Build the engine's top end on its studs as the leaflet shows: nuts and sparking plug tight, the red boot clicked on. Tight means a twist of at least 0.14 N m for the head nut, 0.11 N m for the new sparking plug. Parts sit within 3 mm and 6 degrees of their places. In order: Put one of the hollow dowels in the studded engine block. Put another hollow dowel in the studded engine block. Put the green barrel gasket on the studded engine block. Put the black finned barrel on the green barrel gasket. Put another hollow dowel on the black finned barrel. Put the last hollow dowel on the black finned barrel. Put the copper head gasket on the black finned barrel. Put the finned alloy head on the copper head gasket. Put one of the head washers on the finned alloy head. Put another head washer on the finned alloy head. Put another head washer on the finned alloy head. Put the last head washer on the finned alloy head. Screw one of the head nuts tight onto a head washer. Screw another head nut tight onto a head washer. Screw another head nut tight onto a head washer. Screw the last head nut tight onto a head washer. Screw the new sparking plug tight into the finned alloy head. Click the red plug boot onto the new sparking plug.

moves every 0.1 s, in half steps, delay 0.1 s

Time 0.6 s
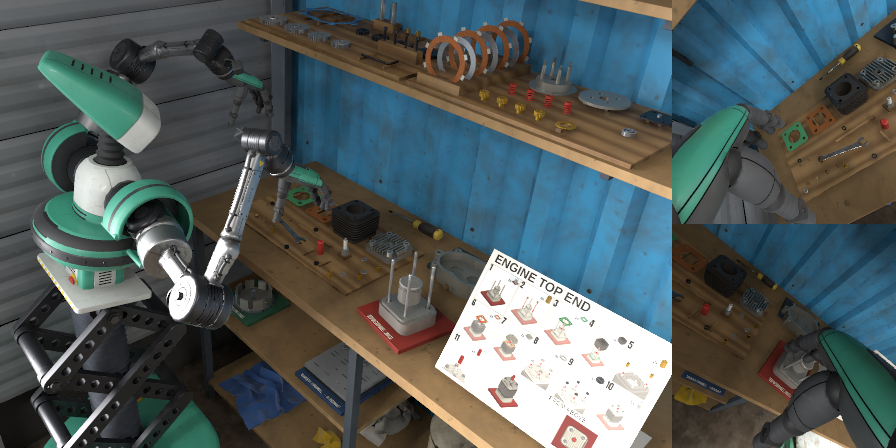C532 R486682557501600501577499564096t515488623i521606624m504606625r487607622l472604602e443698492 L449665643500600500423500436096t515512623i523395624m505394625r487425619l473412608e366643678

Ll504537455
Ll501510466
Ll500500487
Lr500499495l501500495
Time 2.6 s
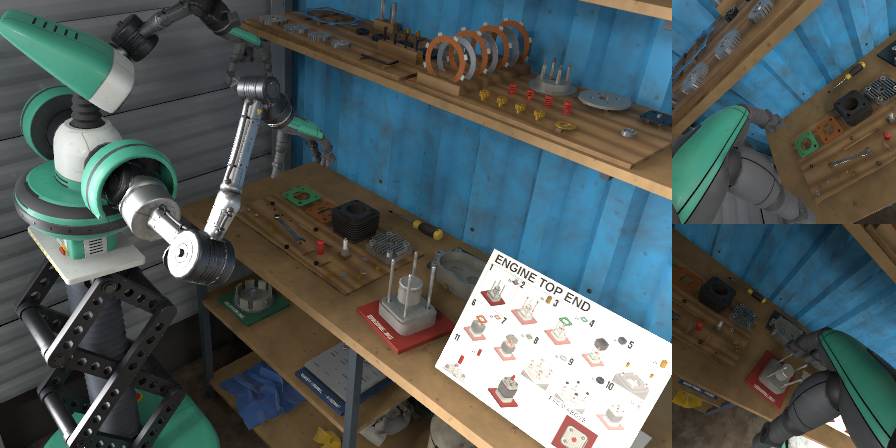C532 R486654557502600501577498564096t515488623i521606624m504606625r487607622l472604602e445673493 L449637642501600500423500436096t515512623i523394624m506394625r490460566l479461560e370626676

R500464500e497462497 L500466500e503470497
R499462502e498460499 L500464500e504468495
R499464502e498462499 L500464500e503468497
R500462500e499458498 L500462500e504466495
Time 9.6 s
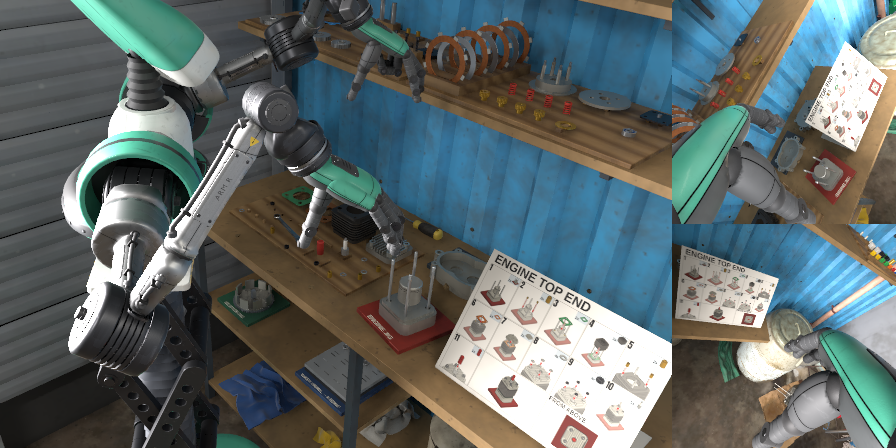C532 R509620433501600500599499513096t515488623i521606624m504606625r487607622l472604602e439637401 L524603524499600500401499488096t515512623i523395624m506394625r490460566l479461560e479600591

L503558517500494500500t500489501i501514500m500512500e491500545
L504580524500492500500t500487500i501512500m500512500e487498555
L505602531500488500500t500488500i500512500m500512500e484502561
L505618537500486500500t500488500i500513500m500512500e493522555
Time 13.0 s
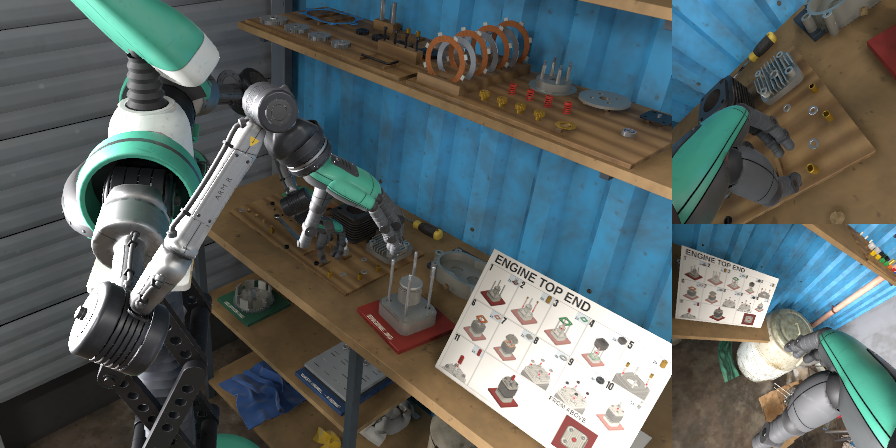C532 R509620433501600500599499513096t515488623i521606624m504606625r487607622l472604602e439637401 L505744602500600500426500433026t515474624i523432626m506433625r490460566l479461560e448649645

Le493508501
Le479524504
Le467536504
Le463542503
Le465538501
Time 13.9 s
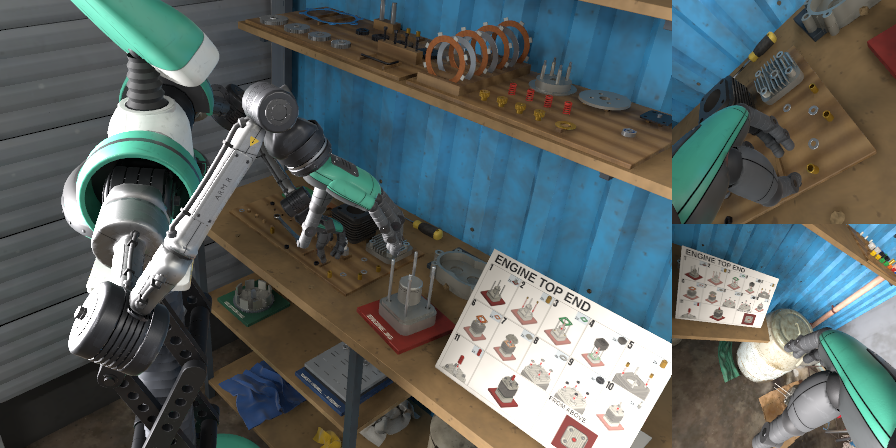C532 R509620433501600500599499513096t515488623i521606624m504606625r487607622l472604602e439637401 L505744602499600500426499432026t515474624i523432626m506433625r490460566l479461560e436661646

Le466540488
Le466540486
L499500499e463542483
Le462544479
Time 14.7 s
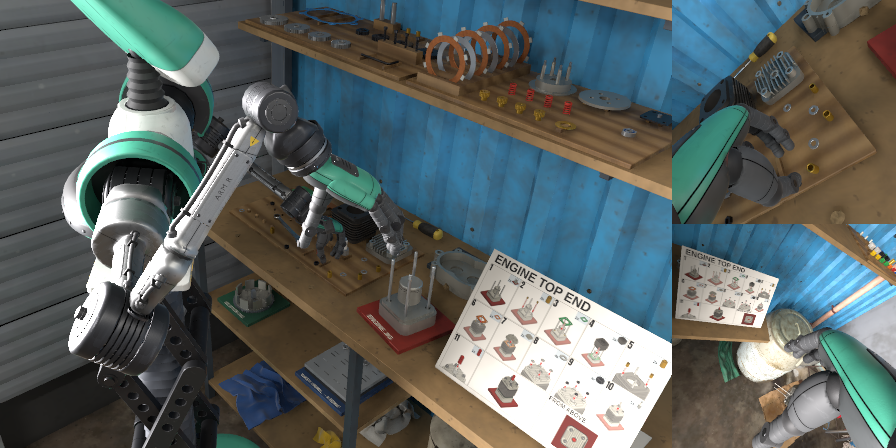C532 R509620433501600500599499513096t515488623i521606624m504606625r487607622l472604602e439637401 L505744602500600500426500432026t515474624i523432626m506433625r490460566l479461560e419681637

Le459550450
Le465542456
L497500500
hold
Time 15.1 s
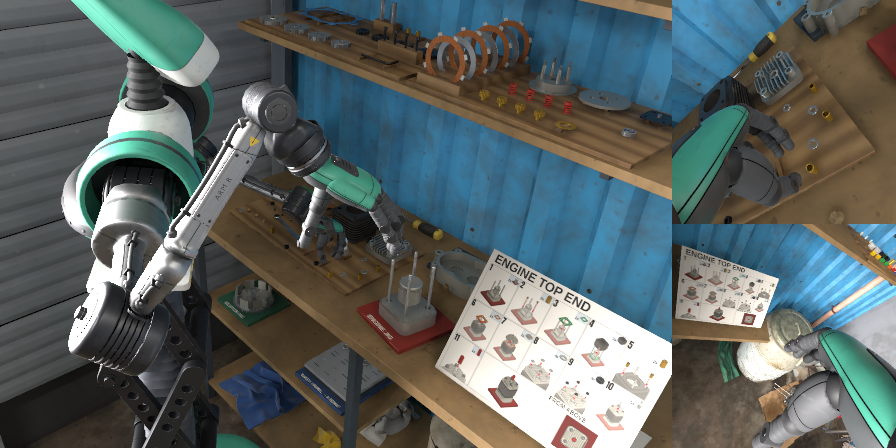C532 R509620433501600500599499513096t515488623i521606624m504606625r487607622l472604602e439637401 L505744602500600500427500432026t515474624i523432626m506433625r490460566l479461560e413688630

L500500500
hold
hold
L501506496
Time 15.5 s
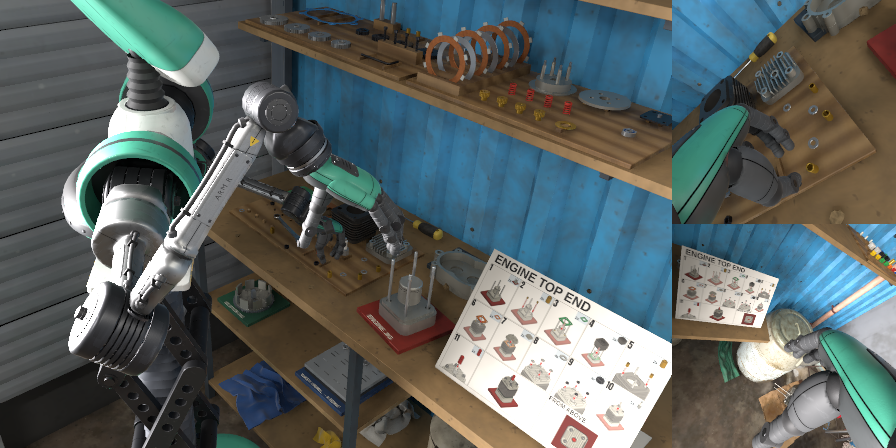C532 R509620433501600500599499513096t515488623i521606624m504606625r487607622l472604602e439637401 L505744602500600500426500432026t515474624i523432626m506433625r490460566l479461560e412689629

L503518492
L503530489
L504540490
L504536493
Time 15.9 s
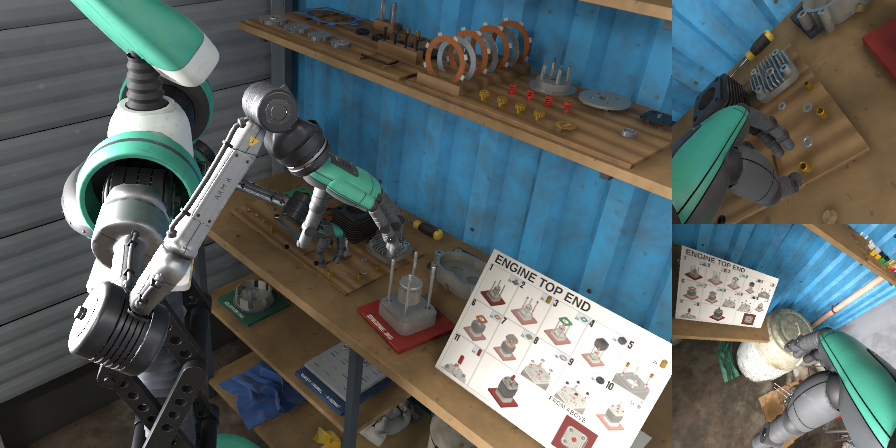C532 R509620433501600500599499513096t515488623i521606624m504606625r487607622l472604602e439637401 L505747600500600500427500432026t515474624i523432626m506433625r490460566l479461560e413690627

L501528496
L500516500
hold
hold
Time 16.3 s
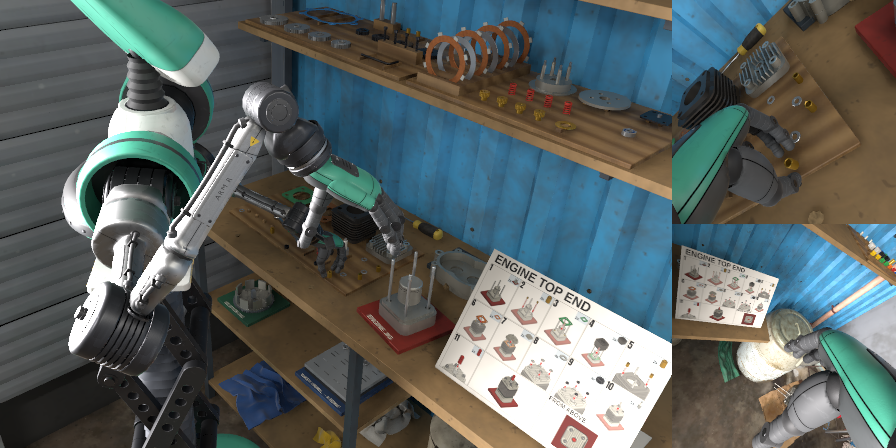C532 R509620433501600500599499513096t515488623i521606624m504606625r487607622l472604602e439637401 L506754599500600500427500432026t515474624i523432626m506433625r490460566l479461560e413692625

hold
L500502500
L499506501
L497508500
L500508500
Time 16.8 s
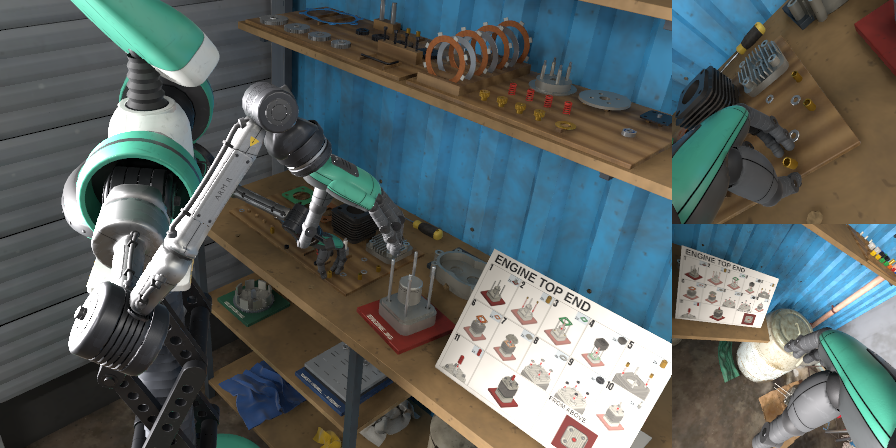C532 R509620433501600500599499513096t515488623i521606624m504606625r487607622l472604602e439637401 L506755600500600500427500432026t515474624i523432626m506433625r490460566l479461560e413692625

L500508500
L500508500
L500500500
Li501500500
hold
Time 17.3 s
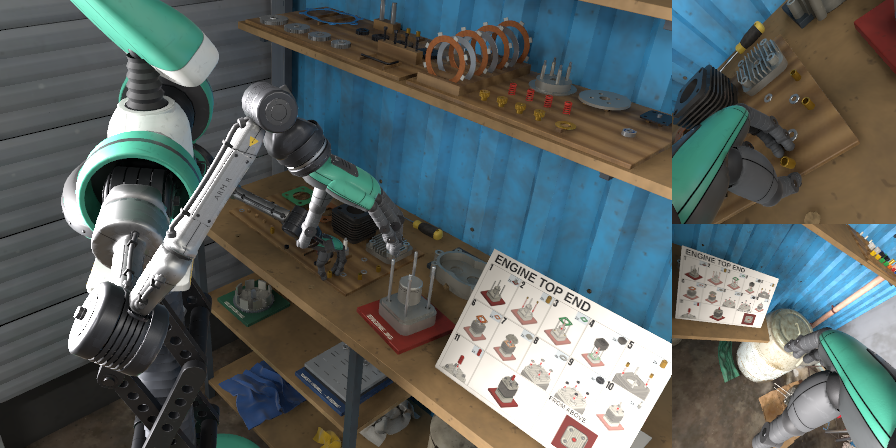C532 R509620433501600500599499513096t515488623i521606624m504606625r487607622l472604602e439637401 L506756599501600500427501432026t515474624i523432626m506433625r490460566l479461560e413692624

hold
hold
hold
L499496499
L499494501500502503500t500497500i500504500m500503500
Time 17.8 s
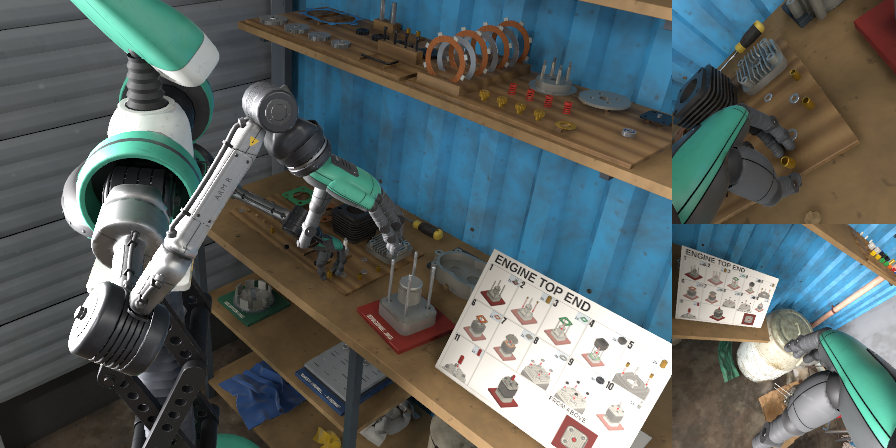C532 R509620433501600500599499513096t515488623i521606624m504606625r487607622l472604602e439637401 L506756600500600500427500432026t515474625i524433626m506433625r490460566l479461560e413692624

L499496501t500494500i500506500m500505500
L500498500500500500500i500506500m500505500
Lt500495500i500506500m500505500
Lt500495500i500506500m501505500
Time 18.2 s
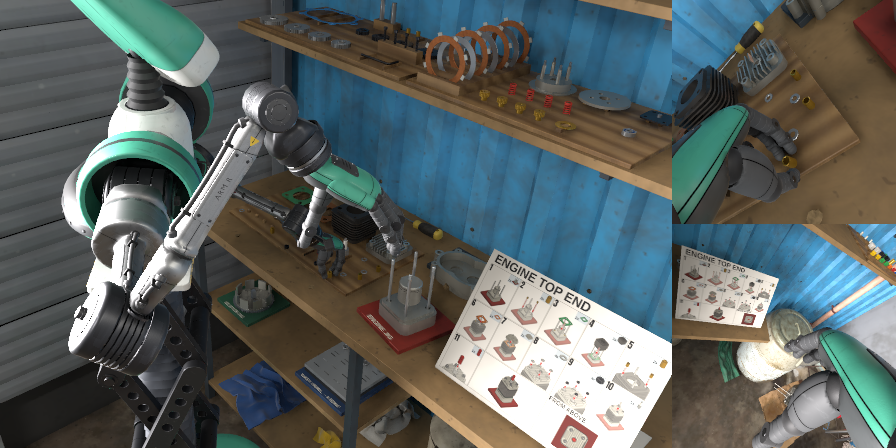C532 R509620433501600500599499513096t515488623i521606624m504606625r487607622l472604602e439637401 L506755600500600500426500433015t515469625i524439626m506438625r490460566l479461560e413692625

L500500500t500495500i499506500m501505500
Lt500495500i499507500m500505500
Lt500495500i500506500m500506500
Lt500497499i500503499m500502499
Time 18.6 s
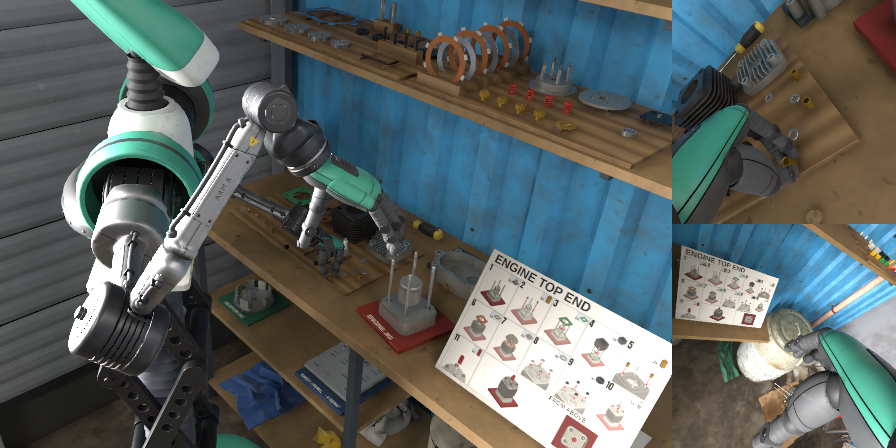C532 R509620433501600500599499513096t515488623i521606624m504606625r487607622l472604602e439637401 L506755600500600500426500432005t515464625i524445627m506443626r490460566l479461560e413692624

Lt500492497i499504498m500502498r500500498l500500498
Li498503498m499502498r500500497l501500497
Lt502491497i499500499r500500497
Li500499499m500504498r500500497l501499497
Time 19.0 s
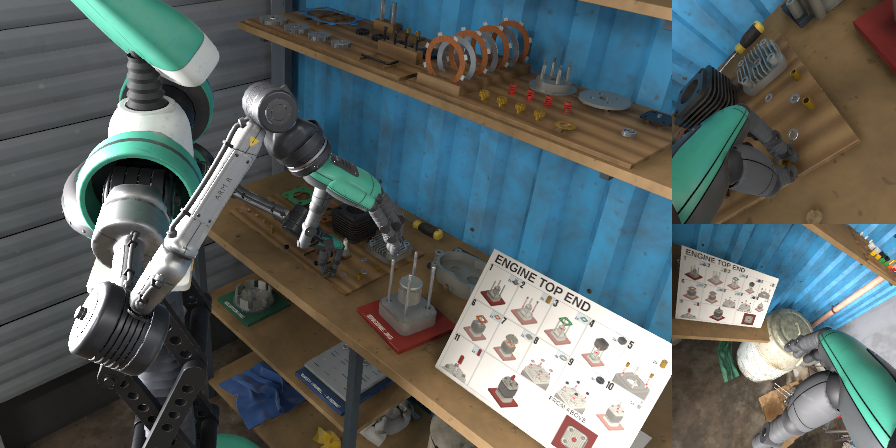C532 R509620433501600500599499513096t515488623i521606624m504606625r487607622l472604602e439637401 L506755600500600500426500432002t514463624i523450625m506443626r490460564l479461557e413692624

Li501498500r500500497
hold
L500498500t502493498i500498499m500504498r500500497l500500498
L500488500
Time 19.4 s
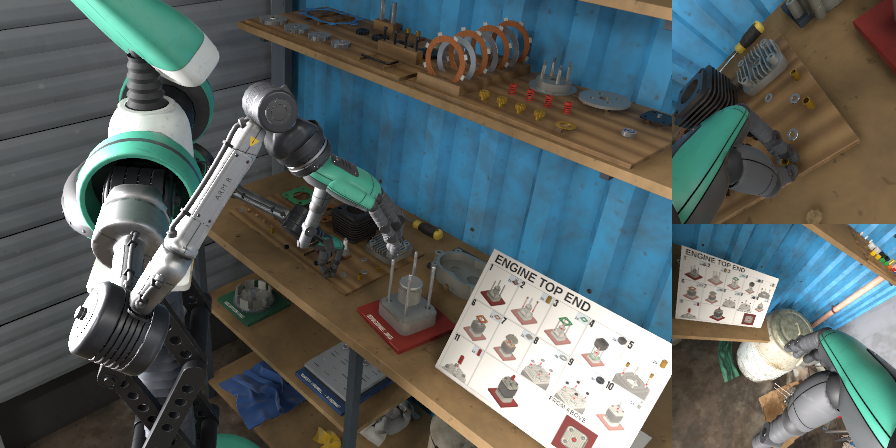C532 R509620433501600500599499513096t515488623i521606624m504606625r487607622l472604602e439637401 L506755600500600500426500432002t515463624i524448626m507443625r490460560l479460554e413692624

L500478500
L501474499i499502499r499499499l500499499
L506476494
L516466485
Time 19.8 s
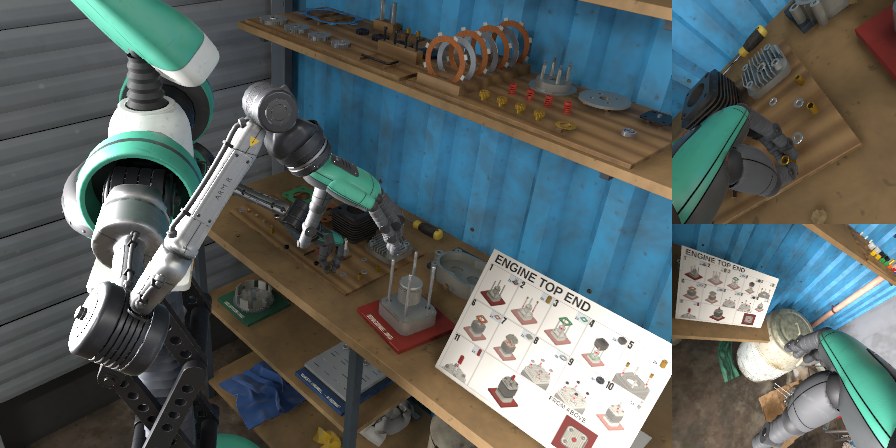C532 R509620433501600500599499513096t515488623i521606624m504606625r487607622l472604602e439637401 L506750599500600500426500433002t516462624i524447625m506443625r490459559l479459553e413692625

L528452472t500495498r500499499
L541438459
L553428451
L561422442e579510461
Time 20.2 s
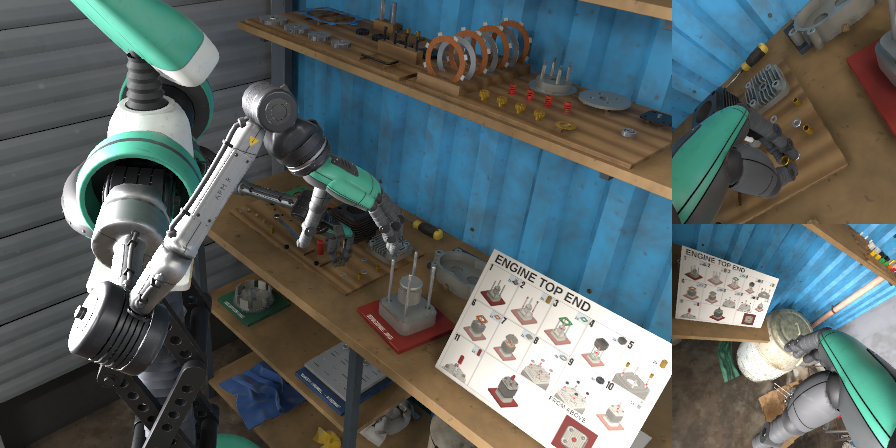C532 R509620433501600500599499513096t515488623i521606624m504606625r487607622l472604602e439637401 L512740593500600500426500433002t516462624i524447625m506443625r490459558l478459553e419693622

L564420437
L564418437
L564418437
L564422437
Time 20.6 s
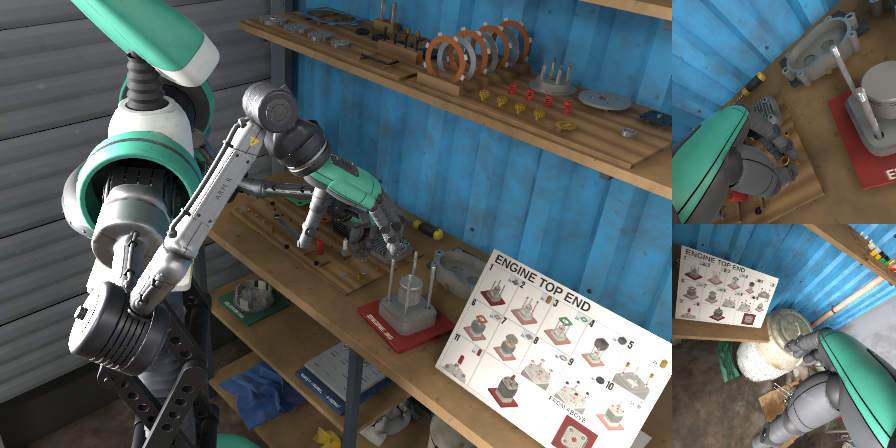C532 R509620433501600500599499513096t515488623i521606624m504606625r487607622l472604602e439637401 L527721578500600500426500433002t516462624i524447625m506443625r490458558l479459553e441694609

L560426441
L551436449
L541452459
L527470473t499495499r500499499
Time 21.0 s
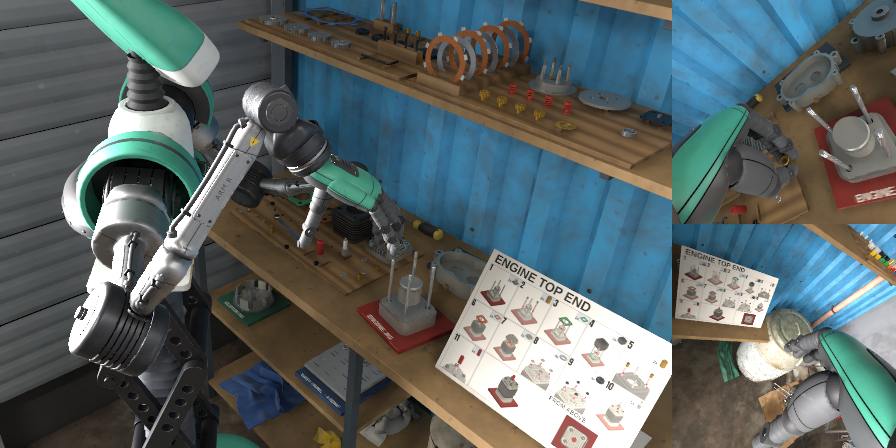C532 R509620433501600500599499513096t515488623i521606624m504606625r487607622l472604602e439637401 L538708567499600500426500433002t516462624i524447625m506443625r490458558l479459553e456690598

L516484485
hold
L501498499
hold
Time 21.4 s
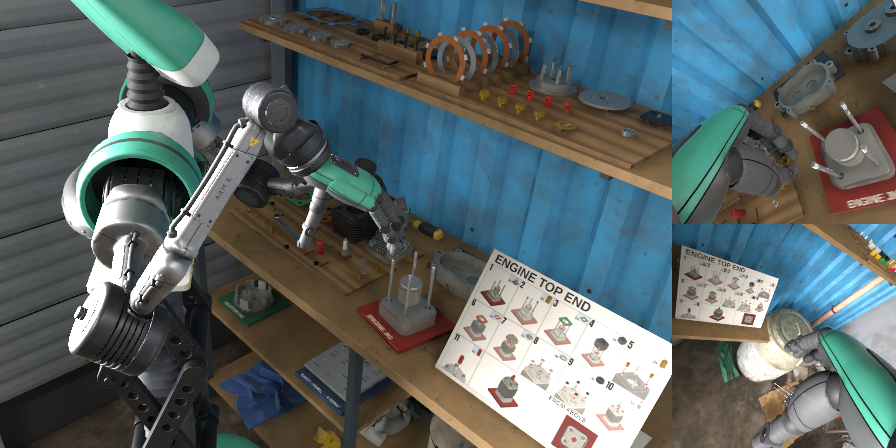C532 R509620433501600500599499513096t515488623i521606624m504606625r487607622l472604602e439637401 L540706565499600500426500433002t515462624i524447625m506443625r490458557l479459553e458688596

hold
L501506496501500499500
L503514492e503498500
L506522486504500499500
L509526486506500497500
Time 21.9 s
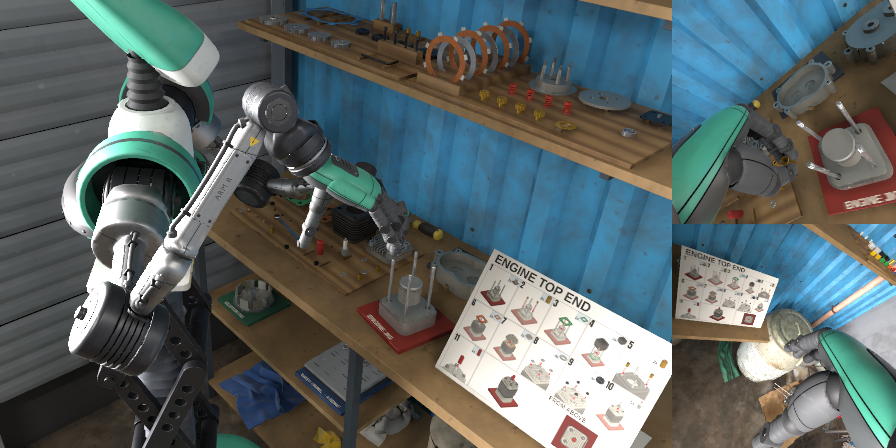C532 R509620433501600500599499513096t515488623i521606624m504606625r487607622l472604602e439637401 L541708563500600502426501433002t515462624i524447625m506443625r490458557l479459553e458688596

L507524487
L501518493501500499500
hold
hold
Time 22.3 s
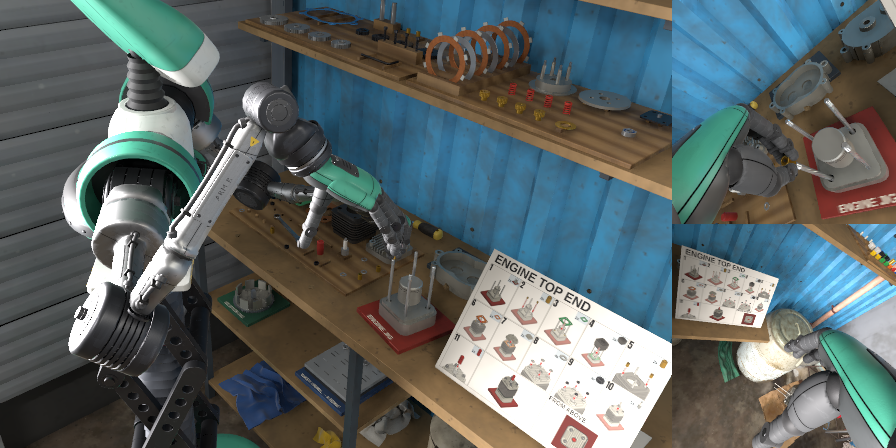C532 R509620433501600500599499513096t515488623i521606624m504606625r487607622l472604602e439637401 L542712561501600504426503433002t515462624i524447625m506443625r490458557l479459553e458689594

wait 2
L500500500
hold
L501502499
L501504501
L500508503
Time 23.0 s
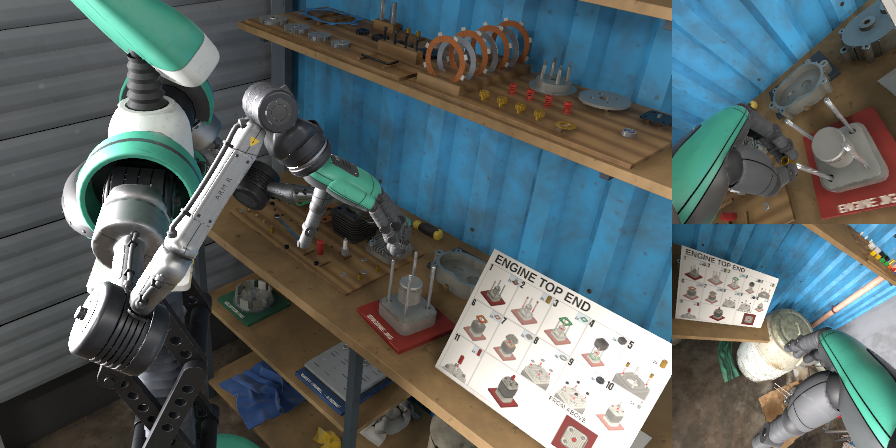C532 R509620433501600500599499513096t515488623i521606624m504606625r487607622l472604602e439637401 L542713561501600504426503433002t515462624i524447625m506443625r490458557l479459553e458689594

L500510503
L500510500
hold
hold
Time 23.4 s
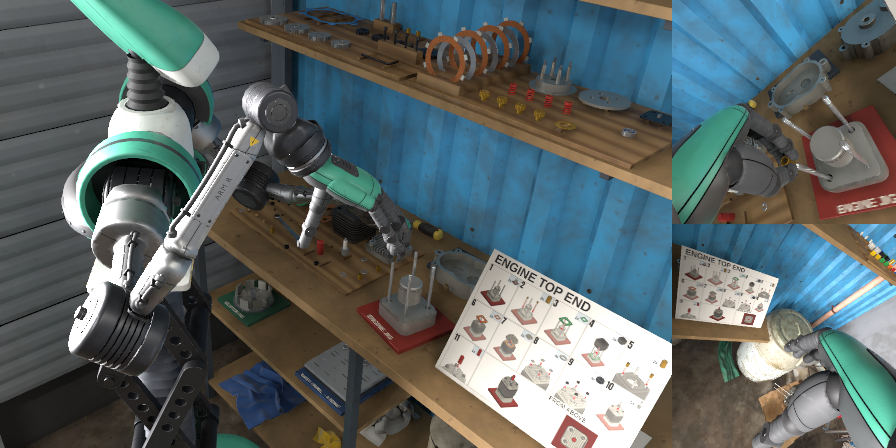C532 R509620433501600500599499513096t515488623i521606624m504606625r487607622l472604602e439637401 L542714562501600504426503433002t515462624i524447625m506443625r490458557l479459553e457689594

Li500501499
hold
L500500500
L500506500
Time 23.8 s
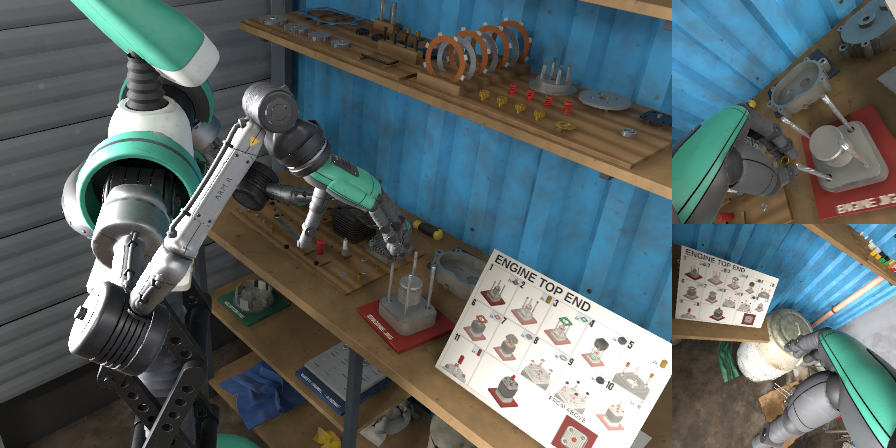C532 R509620433501600500599499513096t515488623i521606624m504606625r487607622l472604602e439637401 L542715562501600504426503433002t515462624i524447625m506443625r490458557l479459553e457689594

L500516500
L501528501t499496499i499500501
L501536501t499497499r500500501
L499540501l500500501
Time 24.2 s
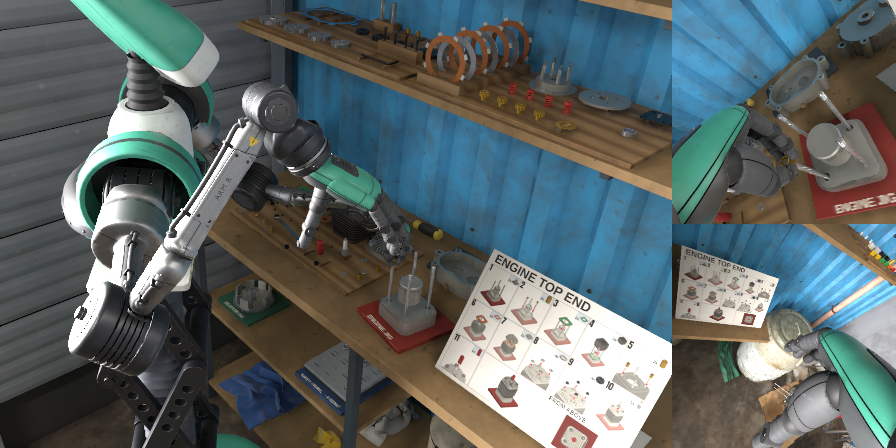C532 R509620433501600500599499513096t515488623i521606624m504606625r487607622l472604602e439637401 L542718562501600504426503433003t515463624i524447625m506443625r490458557l479459553e456690594

L499540501i500502499r500501502
L500532500t500495499
L500522500t500496499i500501499m500502499
Lt500499500i500500501m500501500r500499499
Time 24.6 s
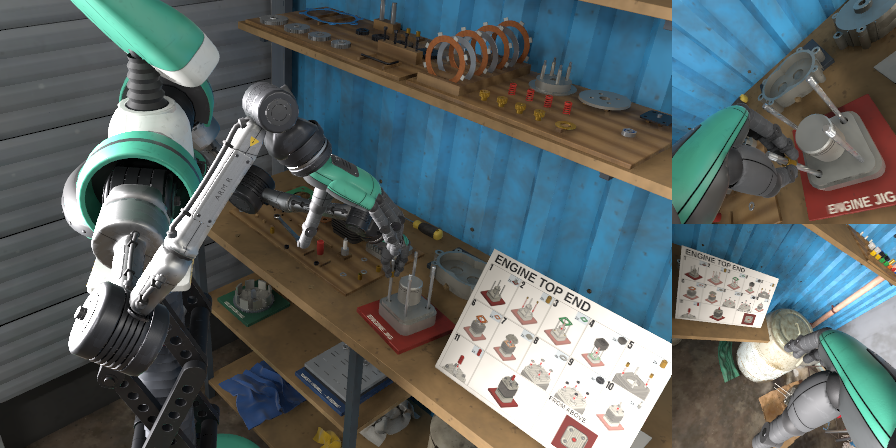C532 R509620433501600500599499513096t515488623i521606624m504606625r487607622l472604602e439637401 L542726562501600504426503433004t514464625i524446626m507444625r490459559l478459553e454691594

Lt500501500i499499501m500499500
Li499499500m500499500
L500500500t500502500i499498500m500498500
Lt500502500i500497500m500497500
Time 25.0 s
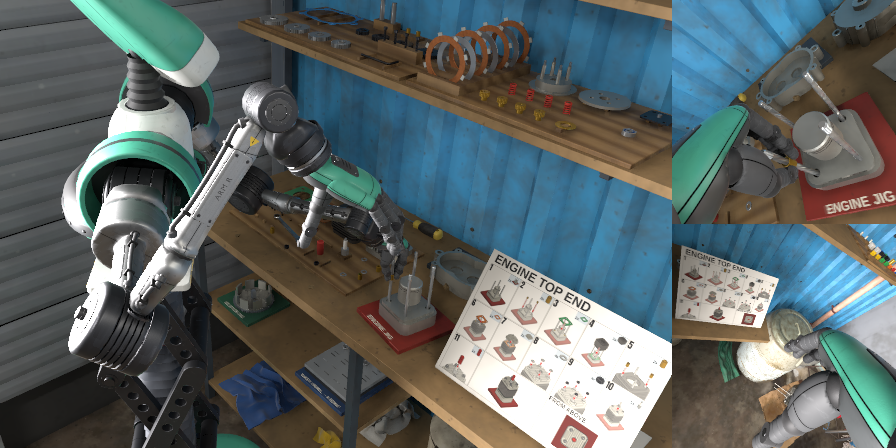C532 R509620433501600500599499513096t515488623i521606624m504606625r487607622l472604602e439637401 L542727562501600504426503433006t514465625i523445626m507442625r490458558l478459553e454692594

Lt500505500i500493500m500494500r500501501l500500501
Lt500505500i500491500r500500502l501502503
Lt501503500i500494499r500499504
Lr500500504l500501504
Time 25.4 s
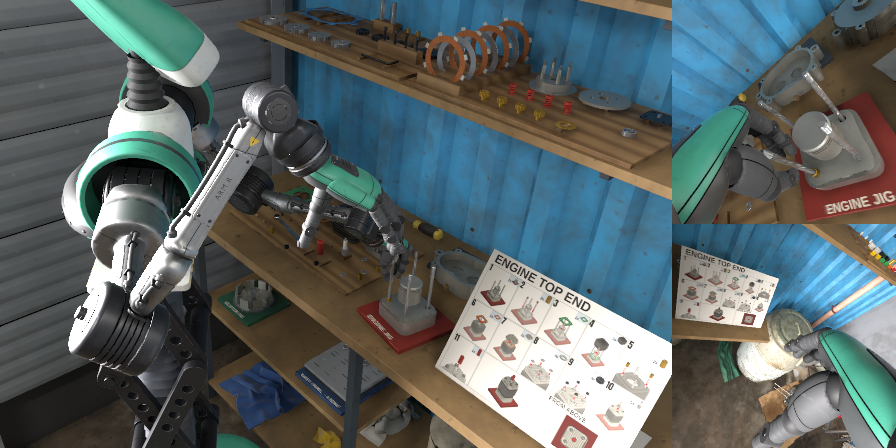C532 R509620433501600500599499513096t515488623i521606624m504606625r487607622l472604602e439637401 L542727562501600504426503433017t514469625i523438626m507437625r490458560l478460555e454692594

Lr500500502
Lr499500502l500500502
Lr500501502
Ll501500501
Lr500501501
